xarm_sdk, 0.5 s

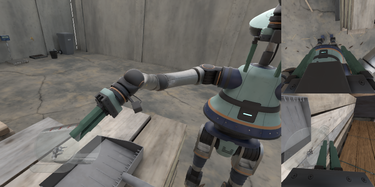R 736 -470 1252, 87 -22 -45, 43 -13 89, 7. L 280 -52 1388, 0 0 -100, 0 -100 0, 80. Camera 926 -199 1526, -80 -40 -45, -47 88 5
right.set_servo_cartesian([736.4, -470.3, 1251.7, 116.6, -1.1, 74.9])
right.set_gripper_position(73)
left.set_servo_cartesian([279.8, -52.3, 1388.4, 180.0, 0.0, 0.0])
left.set_gripper_position(850)

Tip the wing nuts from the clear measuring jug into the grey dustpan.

right.set_servo_cartesian([732.0, -437.7, 1235.8, 105.9, 13.3, 87.9])
right.set_gripper_position(0)
left.set_servo_cartesian([279.7, -52.1, 1388.4, 180.0, 0.0, 0.0])
